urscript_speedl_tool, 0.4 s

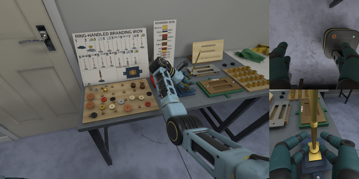R 298 452 506, 84 53 7, 8 0 -100, 26, tips 19 -21 131, 19 21 131, -19 19 133, -19 -18 133. L -402 514 36, 0 100 0, 98 0 21, 112, tips 19 66 131, 19 -66 131, -19 -66 131, -19 66 131. Base. Head -12 45. Camera 1302, 0 71 71, 100 0 0

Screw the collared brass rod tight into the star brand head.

speedl(in_tool([0.004, -0.004, -0.008, 0.91, -0.02, -0.56]), a=5) # right
rq_move(182) # right
set_thumb([0.000, -0.006, 0.000]) # right
set_index([0.000, 0.005, 0.003]) # right
set_middle([0.000, 0.020, -0.002]) # right
set_ring([0.000, -0.022, -0.002]) # right
speedl(in_tool([0.000, 0.000, 0.000, 0.00, 0.00, 0.00]), a=5) # left
rq_move(0) # left
set_thumb([0.000, 0.000, 0.000]) # left
set_index([0.000, 0.000, 0.000]) # left
set_middle([0.000, 0.000, 0.000]) # left
set_ring([0.000, 0.000, 0.000]) # left
set_base([0.000, 0.000, 0.000])
set_head([0.00, 0.00])
